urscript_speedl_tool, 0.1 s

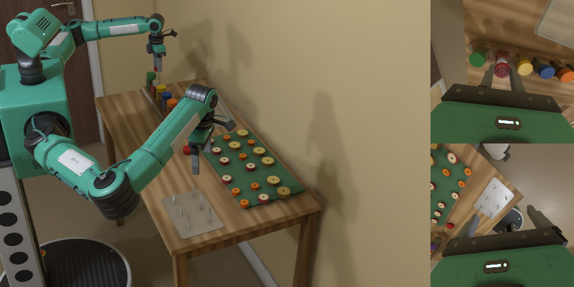R -34 870 1227, 0 100 0, -27 0 -96, 110. L -256 981 2109, -1 100 0, 42 0 -91, 35. Base. Camera 1154, 0 55 83, 100 -1 0

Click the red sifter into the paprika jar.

speedl(in_tool([0.000, 0.000, 0.000, 0.00, 0.00, 0.00]), a=5) # right
rq_move(0) # right
speedl(in_tool([-0.019, 0.004, 0.035, 0.00, 0.00, 0.00]), a=5) # left
rq_move(200) # left
set_base([0.000, 0.000, 0.00])
